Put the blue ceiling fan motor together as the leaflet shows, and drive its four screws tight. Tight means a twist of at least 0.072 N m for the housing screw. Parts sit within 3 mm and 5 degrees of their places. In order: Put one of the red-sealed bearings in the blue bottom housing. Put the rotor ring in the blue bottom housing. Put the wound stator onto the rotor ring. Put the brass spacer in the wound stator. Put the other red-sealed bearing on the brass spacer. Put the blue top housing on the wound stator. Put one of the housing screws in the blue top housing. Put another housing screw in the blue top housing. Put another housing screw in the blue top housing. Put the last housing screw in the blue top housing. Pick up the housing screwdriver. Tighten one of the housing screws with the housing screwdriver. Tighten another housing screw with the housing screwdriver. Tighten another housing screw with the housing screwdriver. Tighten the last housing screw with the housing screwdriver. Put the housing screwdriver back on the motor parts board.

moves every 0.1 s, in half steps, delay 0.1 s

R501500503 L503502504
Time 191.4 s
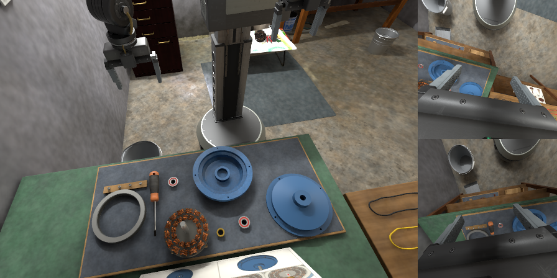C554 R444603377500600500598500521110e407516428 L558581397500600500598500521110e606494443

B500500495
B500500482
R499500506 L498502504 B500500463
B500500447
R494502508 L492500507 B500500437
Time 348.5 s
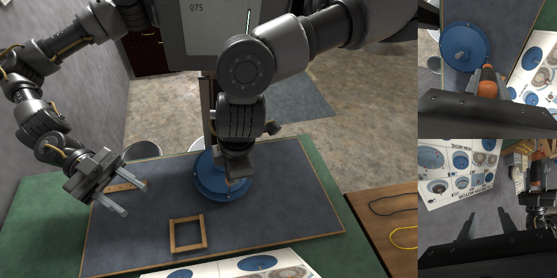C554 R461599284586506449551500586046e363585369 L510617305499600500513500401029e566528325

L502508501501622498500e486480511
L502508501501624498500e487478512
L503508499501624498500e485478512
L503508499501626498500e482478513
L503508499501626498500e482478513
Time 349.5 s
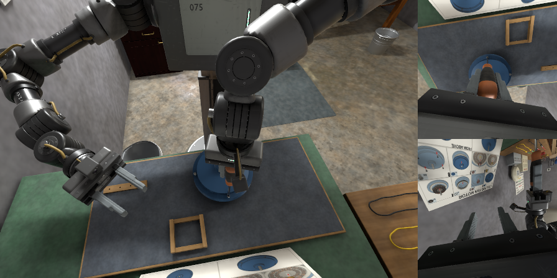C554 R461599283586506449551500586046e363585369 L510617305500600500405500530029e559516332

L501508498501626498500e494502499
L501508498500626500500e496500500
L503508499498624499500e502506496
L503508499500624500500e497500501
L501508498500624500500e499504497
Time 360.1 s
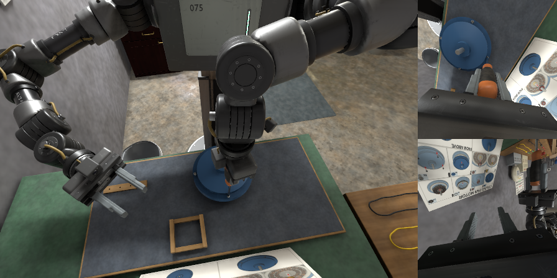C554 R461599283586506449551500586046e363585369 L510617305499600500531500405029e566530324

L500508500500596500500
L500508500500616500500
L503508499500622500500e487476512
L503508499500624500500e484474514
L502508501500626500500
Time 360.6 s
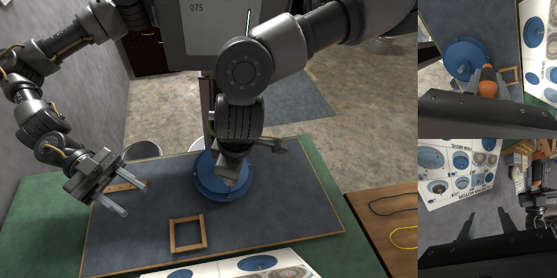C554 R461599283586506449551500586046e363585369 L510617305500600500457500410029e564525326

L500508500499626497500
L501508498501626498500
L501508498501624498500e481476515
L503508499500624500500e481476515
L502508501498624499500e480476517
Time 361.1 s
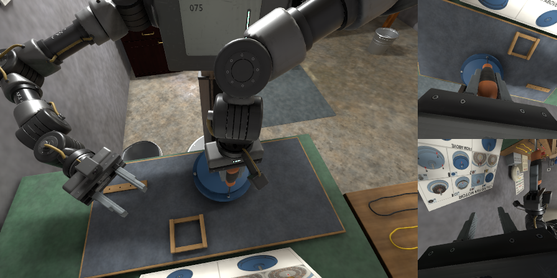C554 R461599283586506449551500586046e363585369 L510617305500600501401500490029e561519330

L503508499498624499500e489490508
L501508498500624500500e491494504
L502508496501624498500e496502498
L501508498500624500500e495500502
L501508498498624499500e499504497
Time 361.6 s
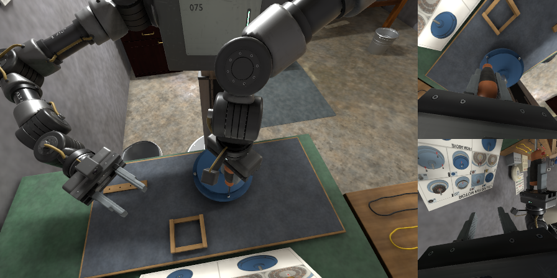C554 R461599283586506449551500586046e363585369 L509617305500600500440500580029e558516332

L501508498498626499500e498502499
L501508498500624500500e502506496
L501508498500624500500e500502500
L501508498500624500500e504504497
L501508498500624500500
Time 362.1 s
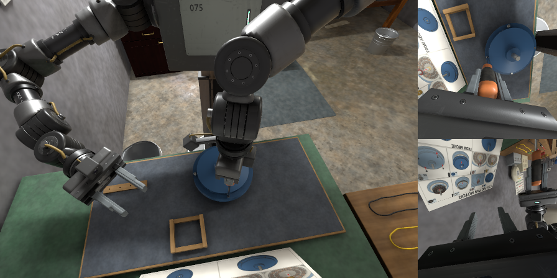C554 R461599283586506449551500586046e363585369 L509617305500600500537500593029e558516333

L501508498500624500500
L500502500500600500500
L500494500500556500500
L500488500500508500500
L501488498499468502500
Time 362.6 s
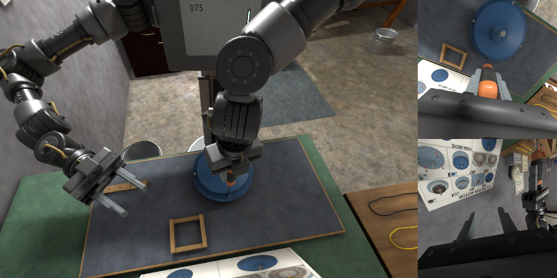C554 R461599283586506449551500586046e363585369 L509617305500600500594500534029e556513334

L502494501499434502500
L502500501500406500500
L500500500500388500500
L499500497500380500500
L500500500500376500500
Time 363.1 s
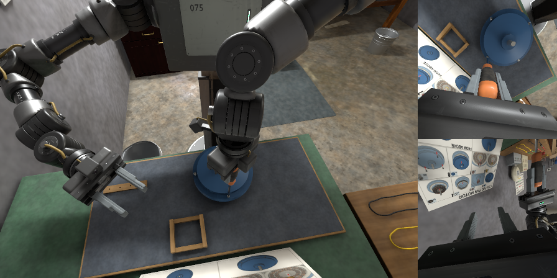C554 R461599283586506449551500586046e363585369 L510616305500600500561500579029e559515332

L502500501500376500500
L502500501500378500500e509520487
L500498500500378500500
L500500500500378500500
L500500500500378500500
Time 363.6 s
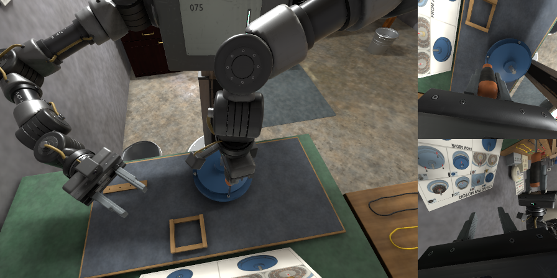C554 R461599283586506449551500586046e363584369 L510616305500600500464500593029e562521329

L502500501500378500500e506518492
L502498501500378500500
L501500503500378500500
L499500502500378500500e505520489
L500500500500376500500e503510495
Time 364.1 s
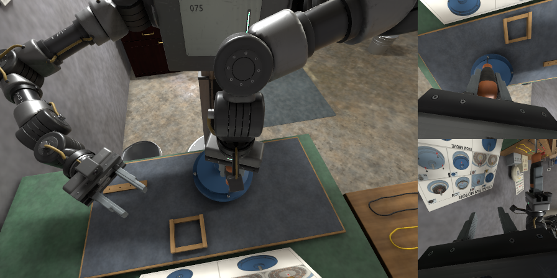C554 R461599283586506449551500586046e363585369 L510616305500600500402500519029e565526326

L500500500500376500500e500500500
L501498503500378500500e502498501
L501498503500376500500e499496502
L500498500500378500500
L500500500500376500500e500500500
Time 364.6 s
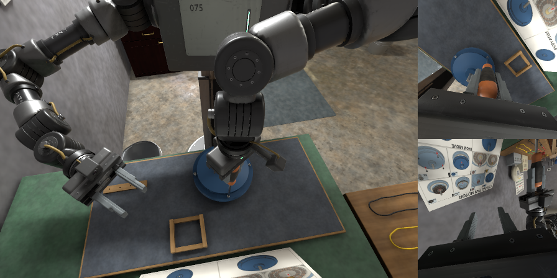C554 R461599283586506449551500586046e363585369 L510616305500600500433500426029e565527325

L500500500502378501500
L499500502500378500500e499494502
L499500502500400500500e498494504
L499498502500444500500
hold
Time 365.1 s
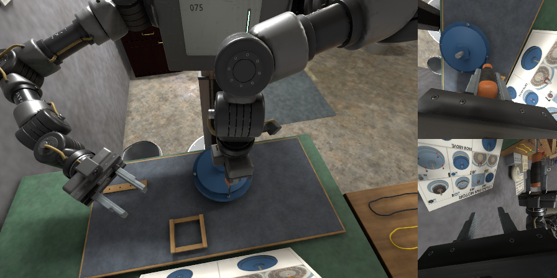C554 R461599283586506449551500586046e363585369 L510616305500600500525500403029e565527325

hold
L503500499
hold
hold
L499504502
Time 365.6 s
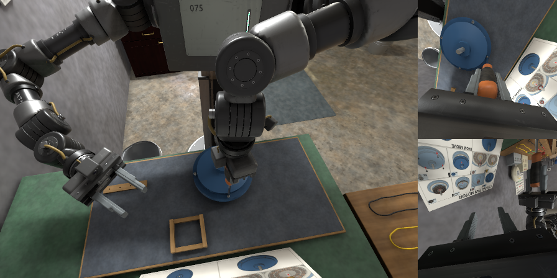C554 R461599283586506449551500586046e363585369 L510616305499600500533500405029e566527325

L501508503
L501512503
L502512501500504500500
L502510501500524500500
L502508501501548498500
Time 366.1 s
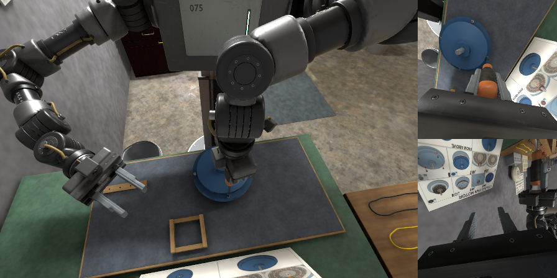C554 R461599283586506449551500586046e363585369 L510617305499600500531500405029e566528325

L501508498501582498500
L501508498501606498500e487480509
L503508499501620498500e486478511
L502508501501624498500e485476512
L503508499501624498500e485478512
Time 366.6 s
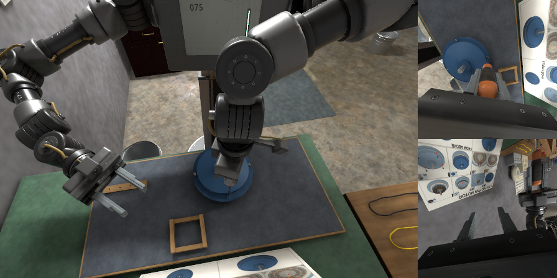C554 R461599283586506449551500586046e363585369 L510618305499600500456500410029e564525327

L503508499501624498500e482478513
L503508499501624498500e481478515
L503508499501624498500e481478515
L503510499499624497500e479478514
L503510499498624499500e479480514
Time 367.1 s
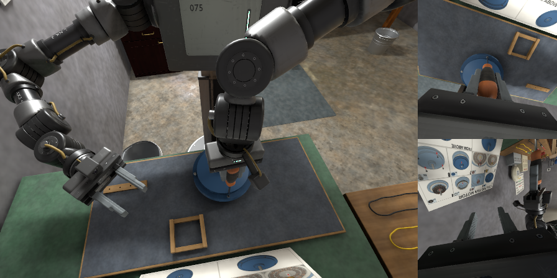C554 R461599283586506449551500586046e363585369 L510618305500600501401500490029e561519330

L503510499498624499500e487492507
L503510499501624498500e492500503
L502510496501624498500e495506497
L502510496501624498500e496502498
L503510499498624499500e497504496
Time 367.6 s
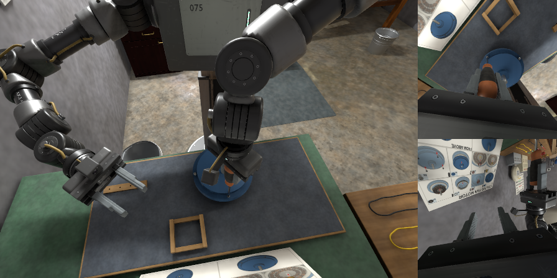C554 R461599283586506449551500586046e363585369 L510618305500600500440500580029e558516332

L503510499498624499500e496502500
R501502498 L501510498498624499500e498504499
L501510498500624500500e500508496
L501510498500626500500e499504497
L501510498500626500500e500506496
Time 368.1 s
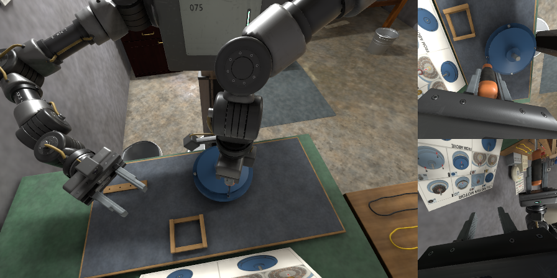C554 R461599283586506449551500586046e363585369 L510618305500600500536500593029e558516332

L501510498500626500500e498504499
L500508500500616500500e494498504
L501500498500578500500
L500492500500532500500
L501490498500486500500
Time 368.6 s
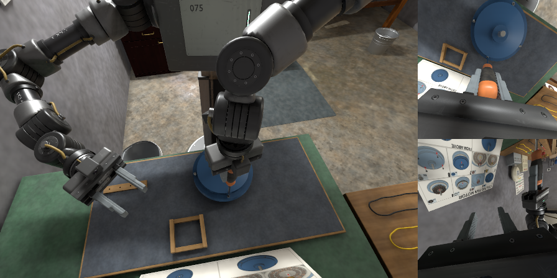C554 R461599283586506449551500586046e363585369 L510618305500600500594500534029e558515333

L500492500500454500500
L502496501500420500500
L500498500500394500500
L501500498500380500500
L501502498500378500500
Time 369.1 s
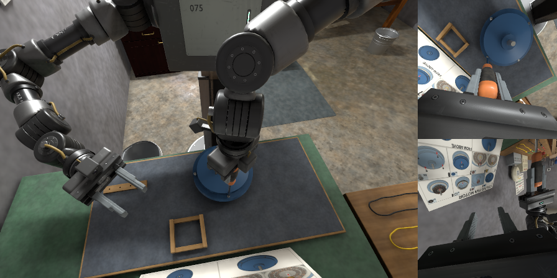C554 R461599283586506449551500586046e363585369 L510616305500600500561500579029e560516332

L500500500500378500500
L502498501500376500500
L502498501500376500500e508518488
L502500501500378500500
L500500500500378500500
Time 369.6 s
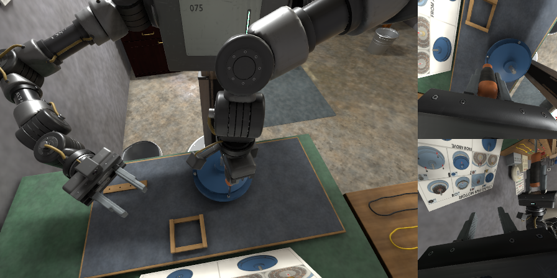C554 R461599283586506449551500586046e363585369 L510616305500600500464500593029e563522328

L502500501501376498500e504518491
L502500501501376498500
L501500503500378500500
L499500502500378500500e507520490
L500500500500376500500e501504498
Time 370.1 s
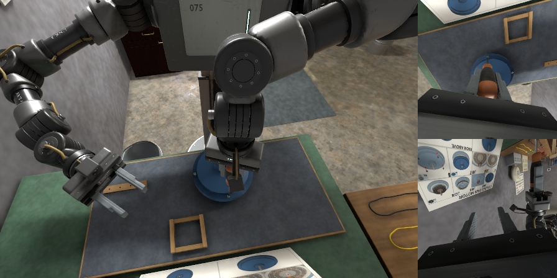C554 R461599283586506449551500586046e363585369 L510616305500600500402500518029e565527326

L500500500500378500500
L499500502500376500500e498494504
L501498503500378500500
L501498503500378500500e496494503
L501498503500376500500e500500500
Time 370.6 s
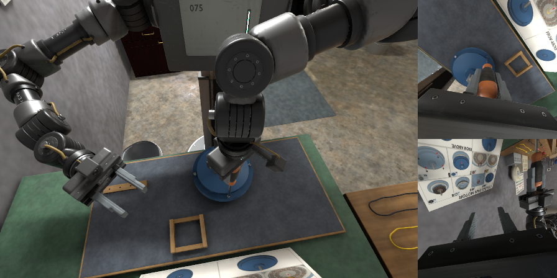C554 R461599283586506449551500586046e363585369 L510616305500600500433500426029e565528325

L500500500500378500500e498500499
L500500500500378500500e500500500
L500500500500384500500
L500500500500422500500
L500498500502464501500
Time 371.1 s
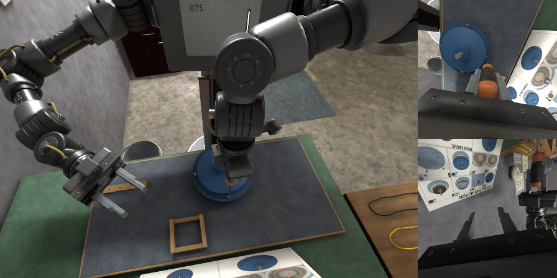C554 R461599283586506449551500586046e363585369 L510616305500600500525500403029e566528325

hold
L499500502500500500500
L499500502
hold
L500500500
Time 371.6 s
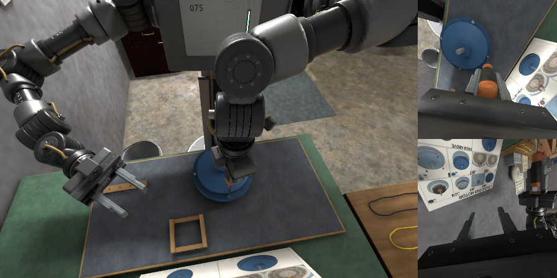C554 R461599283586506449551500586046e363585369 L510616305500600500533500405029e566529325

L500504500
L500508500
L500512500
L500512500500512500500
L502508501500534500500e496492503
L502508501500566500500e495486506
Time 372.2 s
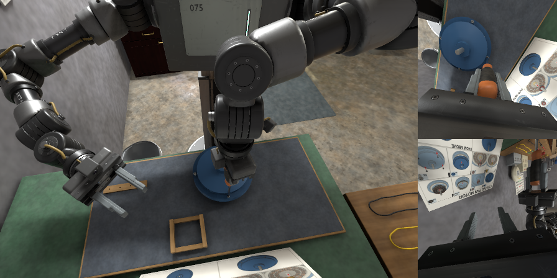C554 R461599283586506449551500586046e363585369 L510618305500600500531500405029e566530324

L502508501502596501500e491482509
L500508500501616498500e488482510
L502508501501622498500e488480510
L502508501501624498500e486478511
L503508499500624500500e487478512
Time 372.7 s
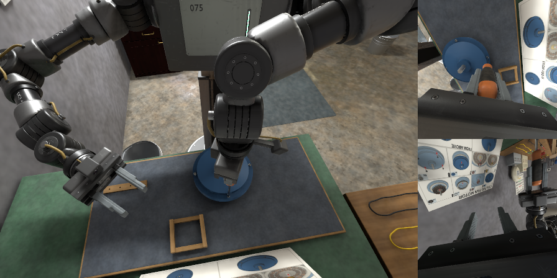C554 R461599283586506449551500586046e363585369 L510618305500600500457500410029e564525327

L503508499501624498500e485478512
L503508499501624498500e482480513
L503508499501624498500e482480513
L503508499501624498500e481478515
L503508499498624499500e478478516
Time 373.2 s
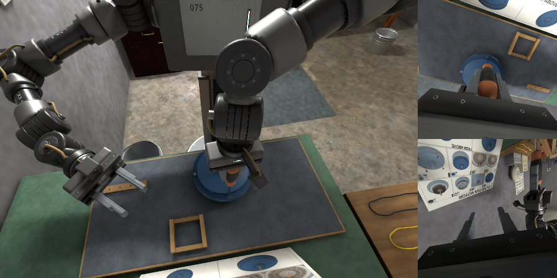C554 R461599283586506449551500586046e363585369 L510618305500600500401500490029e561519330

L503508499498624499500e483486512
L501508498498626499500e488494505
L501510498501626498500e495504497
L501510498500626500500e496502498
L501510498500624500500e499506497
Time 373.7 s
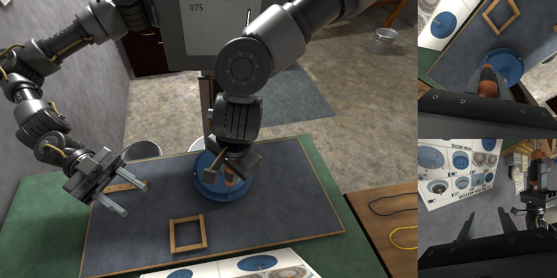C554 R461599283586506449551500586046e363585369 L509618305500600500440500580029e558516332

L501510498500624500500e498502499
L501510498500624500500e500506496
L501510498500626500500e501502498
L500510500500624500500e503508495
L500510500500624500500e497502501
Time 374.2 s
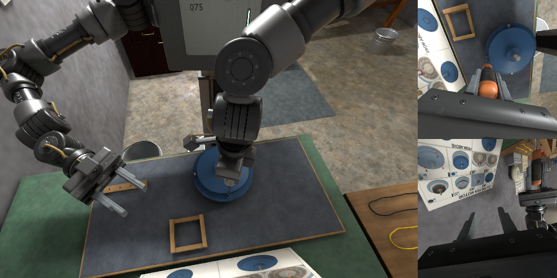C554 R461599283586506449551500586046e363585369 L510618305500600500537500593029e558516332

L500510500500624500500
L501510498500598500500
L500510500500550500500
L501504498500512500500
L501494498
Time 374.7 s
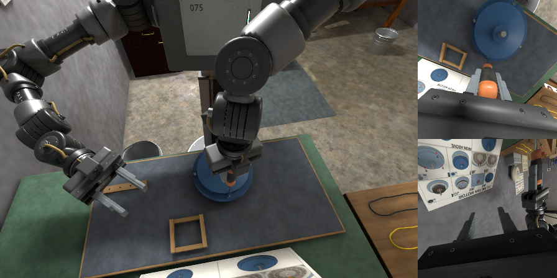C554 R461599284586506449551500586046e363585369 L509618305500600499593500536029e557514334

L501490498499486502500
L500490500499464502500
L501494503500432500500
L502498501500402500500
L501500498500380500500
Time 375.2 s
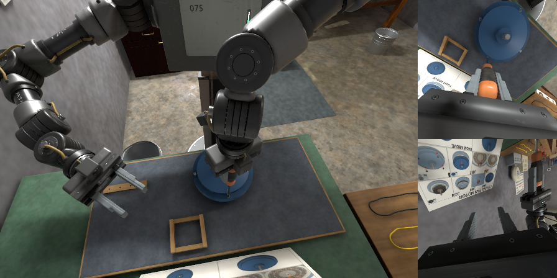C554 R461599283586506449551500586046e363585369 L509616305500600499583501556029e558514333

L501502498500370500500
L501500498500368500500
L502500501500368500500e512522486
L502498501500394500500
L501500503500442500500
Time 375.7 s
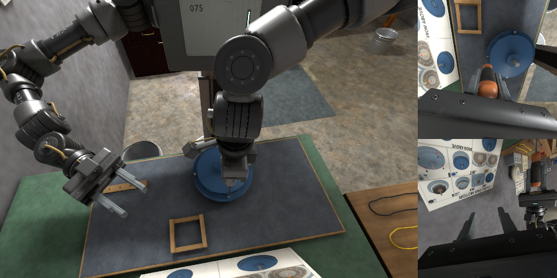C554 R461599283586506449551500586046e363585369 L510616305500600500493500600029e562520329

L500500500500480500500
L500500500
hold
hold
L499502502
L498506504
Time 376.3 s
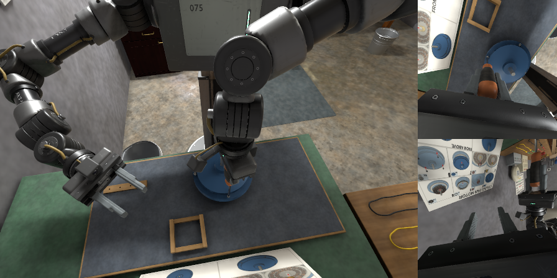C554 R461599283586506449551500586046e363585369 L510617305500600500467500594029e562521329

L498510504
L499512502500504500500
L500510500500520500500
L500508500500540500500
L500508500500560500500
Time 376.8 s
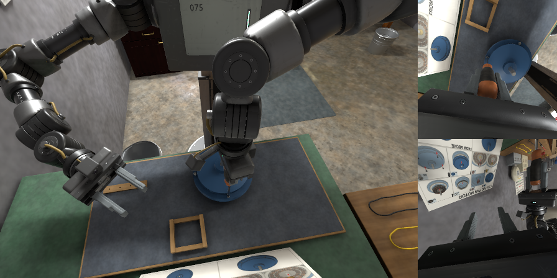C554 R461599283586506449551500586046e363585369 L509618305501600500475501597029e562522328

L500508500500574500500
L500508500500584500500
L500508500500586500500
L498508499500586500500
L498508499502582501500e488484510
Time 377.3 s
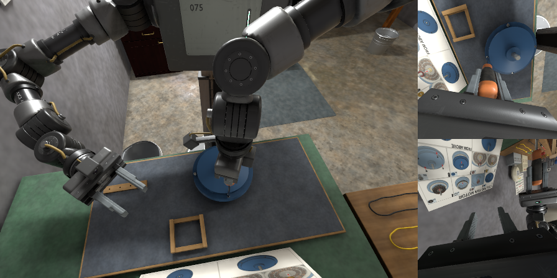C554 R461599283586506449551500586046e363585369 L509618306500600499536501593029e560519330

L498508499502564501500
L501500498500492500500
L500500500
hold
hold
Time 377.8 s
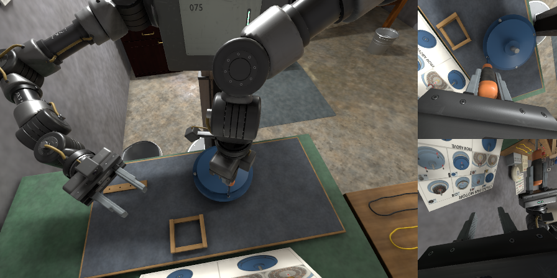C554 R461599283586506449551499586046e363585369 L509618305501600500551500586029e559517331

hold
hold
hold
hold
L500494500
L496480503
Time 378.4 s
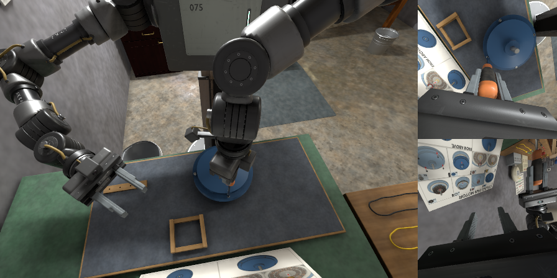C554 R461599283586506449551500586046e363585369 L509618305501600500551500586029e559517331

L493464505500496500500
L490464506500484500500
L489474508500464500500
L487486509500432500500
L486490511500404500500
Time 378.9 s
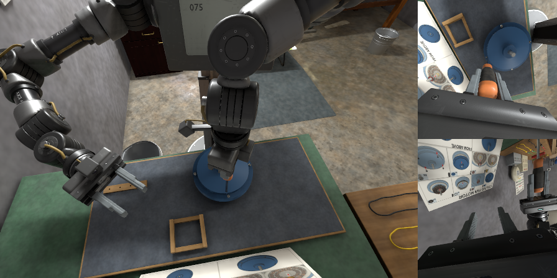C554 R461599283586506449551500586046e363585369 L507611307501600500536500593029e559514333

L482494513500386500500
L480496517500380500500
L478496518500378500500
L475498519500378500500
L473500518500378500500
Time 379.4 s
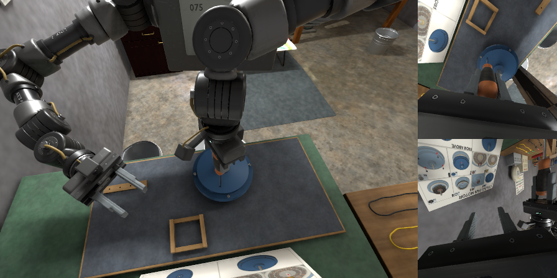C554 R461599283586506449551500586046e363585369 L503610310500600500445500584029e558519330

L474500521500378500500
L475500519498380499500e479506503
L475500519500378500500e477500506
L474500521500378500500e475492510
L474498521500378500500e479502503
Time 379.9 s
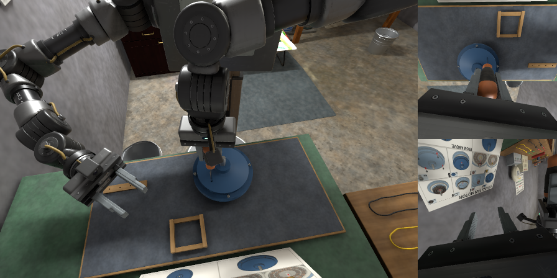C554 R461599283586506449551500586046e363585369 L496610314500600500400500497029e554523329

L475498519500378500500e478500504
L475500519500376500500e480504504
L475500519500378500500e479498507
L475498519500378500500e479500505
L475498519500378500500e480504504
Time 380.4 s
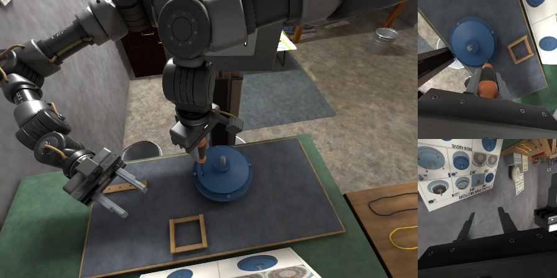C554 R461599283586506449551500586046e363585369 L490610319500600500449500414029e549523330

L475500519500378500500e479502505
L475500519500382500500e480506504
L477500515500388500500e481498506
L482502513502412501500e484500505
L488506510500442500500
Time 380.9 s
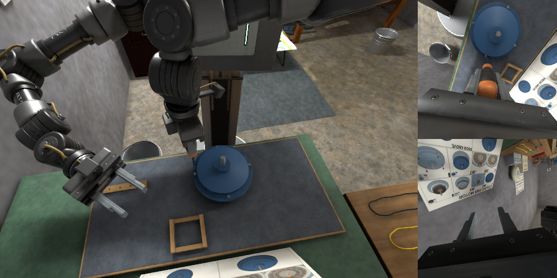C554 R461599283586506449551500586046e363585369 L484610323500600500543500410029e544524331

L495520506500470500500
L499532502
L500526500
hold
L502500501
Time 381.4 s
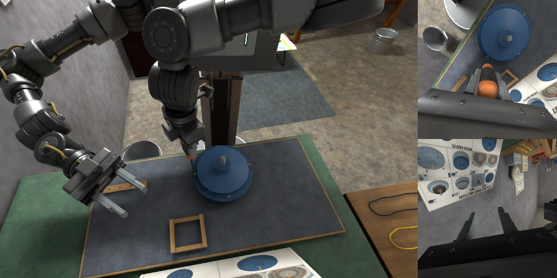C554 R461599283586506449551499586046e363585369 L483615324500600500559500419029e542527330

hold
hold
hold
hold
L501500498
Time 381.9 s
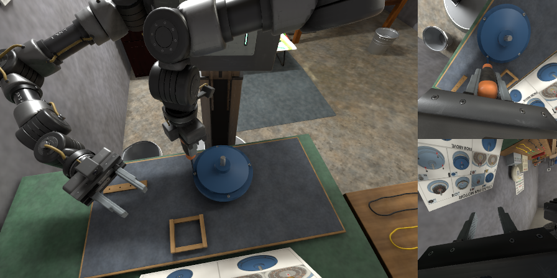C554 R461599283586506449551500586046e363585369 L483615324500600500559500419029e542527330

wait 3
L502504501
L503508504
L503514504
L502514501500504500500
L502510501500524500500
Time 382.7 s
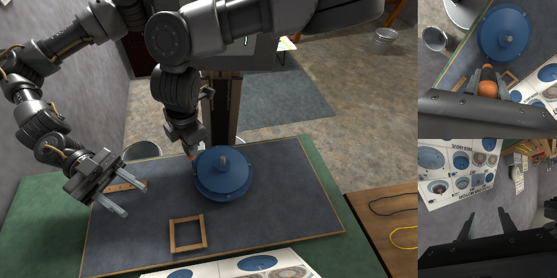C554 R461599283586506449551500586046e363585369 L483617324500600500559500419029e542528330

L502510501500548500500
L502510501502582501500e496484509
L500510500503608499500
L500510500501626498500
L502510501500630500500
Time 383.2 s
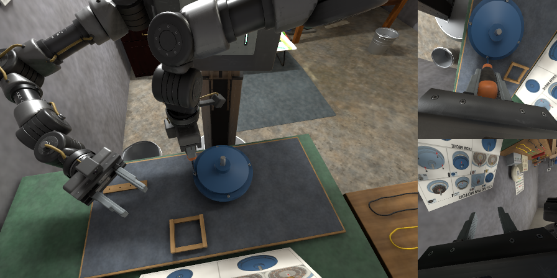C554 R461599283586506449551500586046e363585369 L484617324499600500516501401029e542525331

L502510501500630500500e489476517
L502508501501626498500e485474521
L502508501501628498500e481474524
L502508501501628498500e482478522
L503508499501628498500e482478522
